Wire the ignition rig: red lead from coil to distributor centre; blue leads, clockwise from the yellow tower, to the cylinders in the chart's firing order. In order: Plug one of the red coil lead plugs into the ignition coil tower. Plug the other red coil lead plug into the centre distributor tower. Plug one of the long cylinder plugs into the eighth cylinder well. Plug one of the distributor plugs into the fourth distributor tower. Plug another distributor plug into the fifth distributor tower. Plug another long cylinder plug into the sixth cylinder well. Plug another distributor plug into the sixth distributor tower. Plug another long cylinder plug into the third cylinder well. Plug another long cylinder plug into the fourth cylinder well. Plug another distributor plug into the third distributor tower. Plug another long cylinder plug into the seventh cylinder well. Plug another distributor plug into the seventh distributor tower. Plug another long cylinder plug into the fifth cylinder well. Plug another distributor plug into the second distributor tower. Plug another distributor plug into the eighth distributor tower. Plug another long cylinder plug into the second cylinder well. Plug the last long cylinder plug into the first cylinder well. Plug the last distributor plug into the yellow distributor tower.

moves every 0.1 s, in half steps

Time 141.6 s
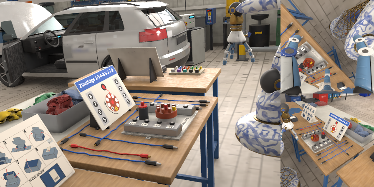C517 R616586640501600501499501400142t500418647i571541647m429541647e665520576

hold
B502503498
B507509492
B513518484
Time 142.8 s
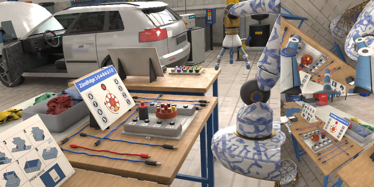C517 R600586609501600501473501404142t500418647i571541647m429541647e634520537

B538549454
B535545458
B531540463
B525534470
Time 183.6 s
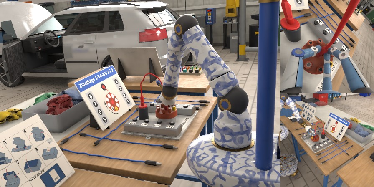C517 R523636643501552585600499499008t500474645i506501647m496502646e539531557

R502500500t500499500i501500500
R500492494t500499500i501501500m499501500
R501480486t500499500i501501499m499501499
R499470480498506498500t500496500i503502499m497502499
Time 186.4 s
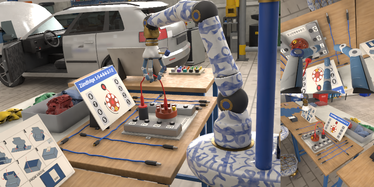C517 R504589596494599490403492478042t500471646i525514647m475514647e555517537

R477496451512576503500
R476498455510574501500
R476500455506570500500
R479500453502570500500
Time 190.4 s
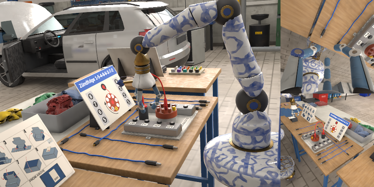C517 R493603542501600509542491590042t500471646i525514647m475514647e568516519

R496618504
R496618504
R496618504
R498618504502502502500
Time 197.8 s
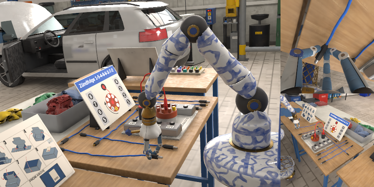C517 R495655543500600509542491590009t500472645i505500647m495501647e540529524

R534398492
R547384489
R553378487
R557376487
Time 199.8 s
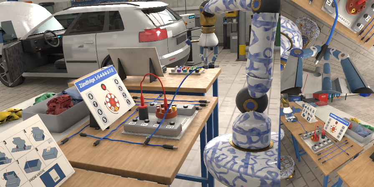C517 R571579599500600507543493590009t500473645i505500647m495501647e601514516

R553496625504500498500
R504514614508500502500
R451532597510498509500
R412542567513496519500e431520544
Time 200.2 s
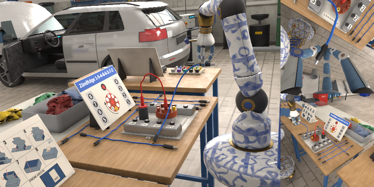C517 R570582619497600509542493590009t500473645i505500647m495501647e576516532

R389546544516494529500
R378546525518494537500
R377548519520494541500
R375548517520492545500
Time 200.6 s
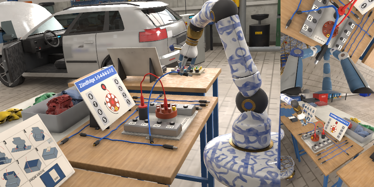C517 R541593627469593521539493592009t500473645i505500647m495501647e570518535

R375546513519490549500
R379546511519492551500
R385548512517492549500
R389548512515492547500
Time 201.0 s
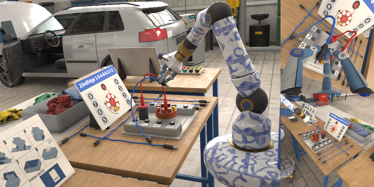C517 R514603629437573527535495594009t500473645i505500647m495501647e567520540

R389550514516494545500
R389556514516494545500e447544561
R389564514514494543500
R395576516512496539500
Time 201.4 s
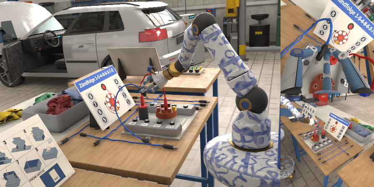C517 R491613632419551529531496595009t500473645i505500647m495501647e556530552

R409586517510496533500
R435586512507498522500
R462580508503500512500
R482560505
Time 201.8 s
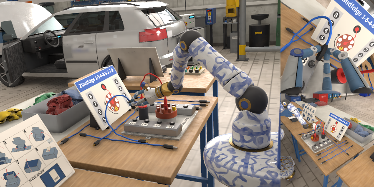C517 R476632635411536529530497595009t500473645i505500647m495501647e545546565

R492540504502500502500
R498518502
R502506500
hold
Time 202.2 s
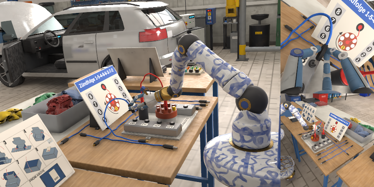C517 R475635635411535529530497595009t500473645i505500647m495501647e543550567

hold
hold
hold
hold
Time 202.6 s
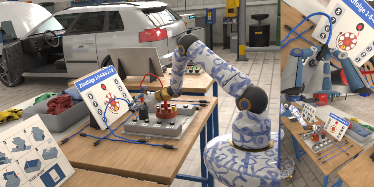C517 R475635635411535529530497595009t500473645i505500647m495501647e543550567

hold
hold
hold
R498504498498500502500
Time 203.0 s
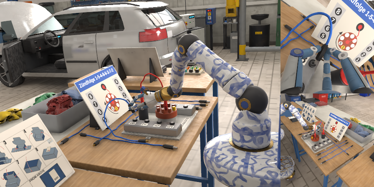C517 R475635635411535529530497595009t500473645i505500647m495501647e543550567

R496508498496500502500
R494510498496500502500
R494508498496500502500
R496510498
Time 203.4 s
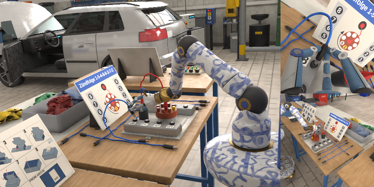C517 R474637635410534528530500595009t500473645i505500647m495501647e542552568

R498510498
R500510500
R500510500
R500512500
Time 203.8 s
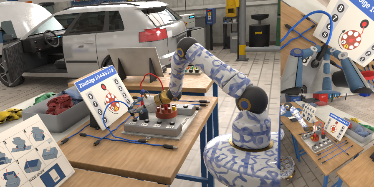C517 R474640635410534528530500595009t500473645i505500647m495501647e542554569

R500510500
R504504498
R508500498
R510498499
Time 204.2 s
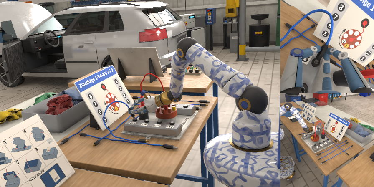C517 R475641634410534528530501595009t500473645i505500647m495501646e542554569

R512498497
R512498497
R512498497
R512498497
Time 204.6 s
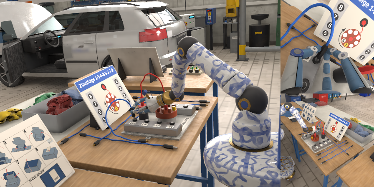C517 R477640634410534528530501595008t500473645i505500647m495500646e542553569

R512500497
R512502499
R512502499t500517493i471486477m528487477
Rt500513495i475489482m523489482
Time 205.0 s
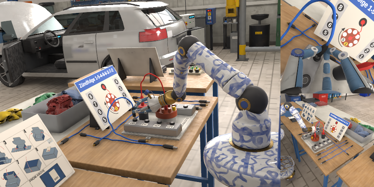C517 R479640633410534528530501595007t500475644i505500647m496500646e543552569

Rt500509497i480492487m519492487
Rt500504499i485495491m514494491
Rt500500501i490498495m508498495
hold
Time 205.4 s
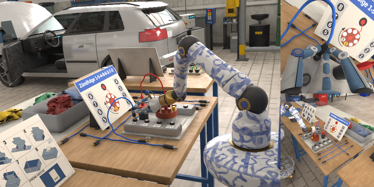C517 R480640633410534528530501595009t500473645i506500647m494500647e543552569

Rt500501500i491498496m509498496
R500498500i497502498m503502498
R498496500500500498500t500502501i508508500m492508500
R494498496498500492500i515512500m485512500
R492498494499500486500t500502501
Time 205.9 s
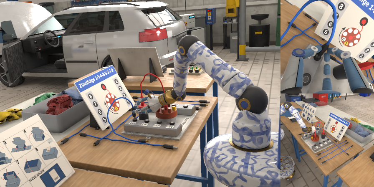C517 R479640633411536528530500595013t500474646i508504646m492504646e543551568

R492498494499500482500i511507500
R494498496499500482500t500501500
R498498498499500488500
hold
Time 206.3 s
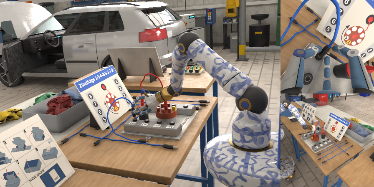C517 R478640632416547527530498596033t500475647i521512647m479512647e543548565

hold
R494498502
R490496503
hold
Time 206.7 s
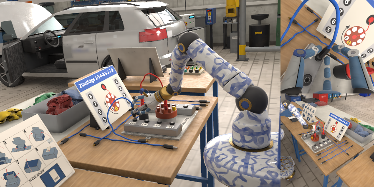C517 R477640632416547527529498596033t500475647i521512647m479512647e542548564

R498498500
hold
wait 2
Rt500504500i497498500m504498500
Rt500505500i496498500m505497500
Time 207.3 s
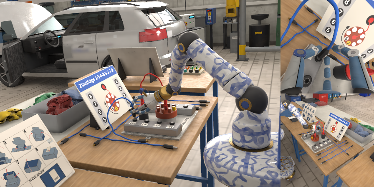C517 R477639632416547527530498596033t500476647i521512647m479512647e542548564

Rt500505500i496498500
Rt500500499i496498500m505497500
Rt500499500i496497500m505497500
Ri496497500m501500500
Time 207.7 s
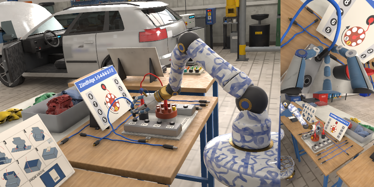C517 R477639632416547527530498596023t500478647i516510647m485509647e542548564

Ri496497500m500500499
Ri495498500
Ri495498500
Ri495498500
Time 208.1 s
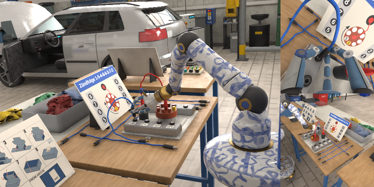C517 R477639632416547527530498596020t500478647i512507647m485509647e542548564

Ri495497499
Rt500507497i494496496m506496497
Rt500513494i487492491m514492492
Rt500514494i487492491m515491492
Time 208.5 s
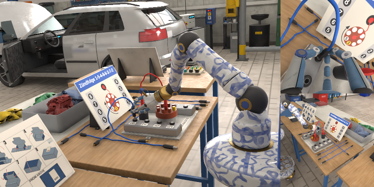C517 R477639632416547527530498596013t500479646i507505645m488508645e542548564

Rt500515493i486490490m514491491
Rt500518492i487489490m512489492
Rt500519490i486488488m513487490
Rt500519490i486487488
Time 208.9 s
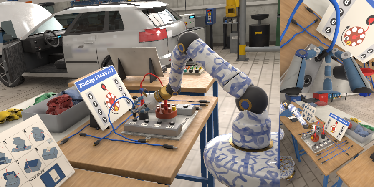C517 R477639632416547527530498596008t500481646i504505644m492507643e542548564

Rt500520490i485487488m514486490
Ri485486487m514485489
R500504502496500498500t500521489
R500508504494500496500m514484488
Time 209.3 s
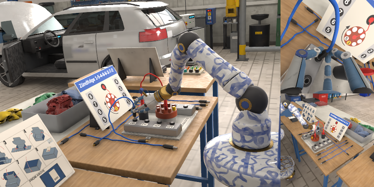C517 R477640632416548527530498596007t500481646i504504643m493507643e542548564

R500512502t500522488i484486486
R500514500t500524486i482485483m516483485
R500514500t500526485i481484482m517482484
R500512500
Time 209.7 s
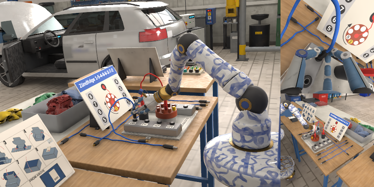C517 R477642633417549526529499596006t500481645i504503643m493506642e542549565

R502514500t500526484i481485483
R502518500m516482485
R502520500t500525485i482484483m521486482
R504522500
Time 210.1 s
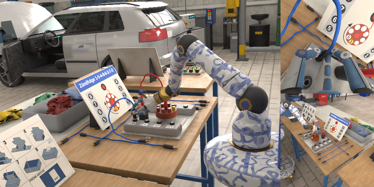C517 R476643633417549526530500596004t500482645i504502643m495506642e541550566

R504524500t500523487i476487479
R506522500
R512512501t500519489i474493480m512486488
R514510501
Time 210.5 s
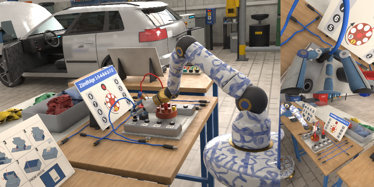C517 R475645632417549525529500596002t500487643i506496642m503506638e540552566

Rm511485488
hold
Rt500492503i500508505m489498508
R518506501t500492504i512514505m480507508
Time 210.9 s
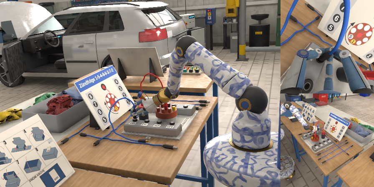C517 R475645632417549526529500596003t500486644i506496642m504506639e540552566

R524496499t500487504i516516504m477509507
R524480497500498500500t500490502i515514501m482507503
R526466495500492496500i509507500m489502501
R526458495501484490500i503503501
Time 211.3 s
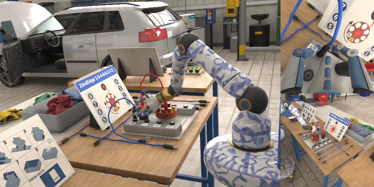C517 R480642632417551524528499596035t500472648i522512647m481513646e543548566

R525454491501470480500t500503499m498499500
R523454487504456472500t500504499i499500500e509480486
R519456481508446466500t500504499
R511456475514440461500
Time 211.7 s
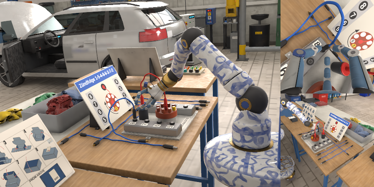C517 R486633628424565503498493600034t500475647i521513647m479512647e546543563

R504462470518438461500
R496466466522438463500
R492466468526436465500
R489464473528434469500
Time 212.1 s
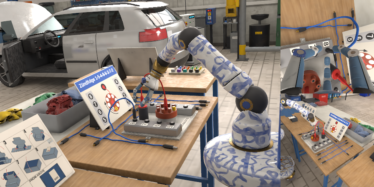C517 R486625621448584486451484586034t500475647i521513647m479512647e542542558

R492462492529434476500
R496460508533434480500
R501464522535434484500e484518501
R502468528533434488500e488518507
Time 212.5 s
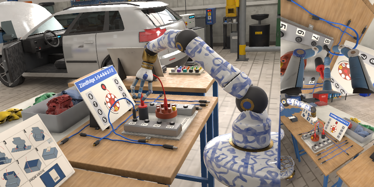C517 R487617623469594488414478547034t500475647i521513647m479512647e539545557

R502472534532432494500e495514512
R502478538532432500500
R496490536528430502500
R490510528520430503500
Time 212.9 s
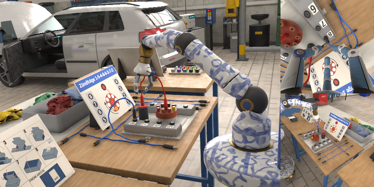C517 R487613631476597496403476493034t500475647i521513647m479512647e539548561

R486540505510428503500
R481566489504432500500
R470576494500452500500
R464572504500472500500
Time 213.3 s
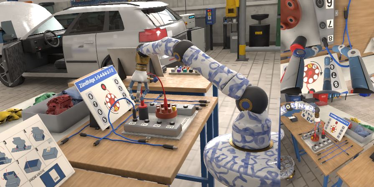C517 R482625631479597489418477449034t500475647i521513647m479512647e537558568

R472556506500488500500
R484534503
R494514502
R498504500
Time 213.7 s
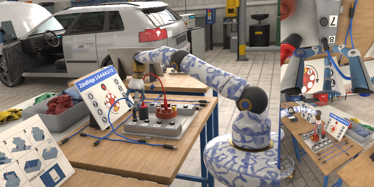C517 R478633632480597488420477444034t500475647i521513647m479512647e535567571

hold
hold
R500504500
R502508500
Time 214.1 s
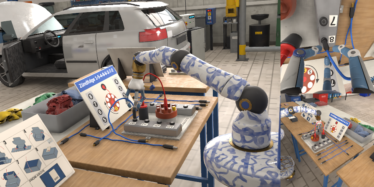C517 R478634632480597488420477444034t500475647i521513647m479512647e535566571

R502516498
R502522498
R500522498
R498520498
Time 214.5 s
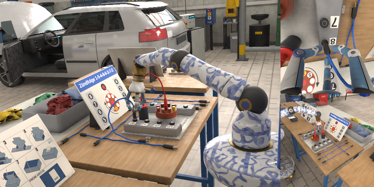C517 R479637632480597488420476444034t500475647i521513647m479512647e534567571

R496514498
R498508498
hold
R500500500
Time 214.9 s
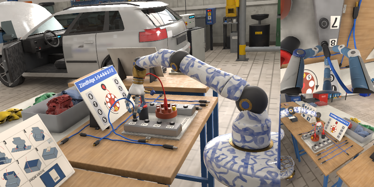C517 R478640631480597488420476444034t500475647i521513647m479512647e534567571

hold
hold
Rt500503500i498498500m502499500
Rt500505500i496497500m504498500
Rt500505500
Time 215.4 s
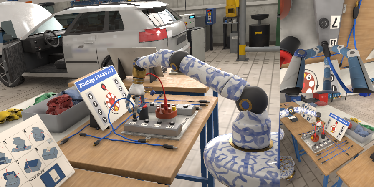C517 R478640631480597488420476444028t500479647i519511647m481511647e534567571

Rt500505500i496498500m504498500
Rt500505500i496498500m504497500
Rt500505500i496498500m504497500
Rt500505500i496497500m504497500
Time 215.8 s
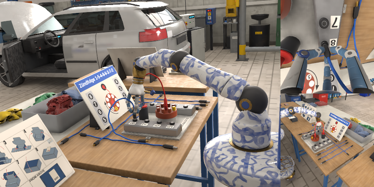C517 R478640631480597488420477444018t500484647i515509647m485509647e534567571

Rt500505500i496497500m505498500
Rt500500499i496497500m500500499
Rt500499499i495498500m500500499
Rt500506497i494497497m508495496
Rt500517493i483490489m520488489
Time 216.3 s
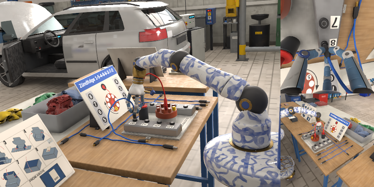C517 R478640631480597488420476444013t500486646i511506647m486508647e534567571

Rt500521490i477487483m526485484
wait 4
R500498498
hold
hold
R500496498500500502500
R500496498504500504500
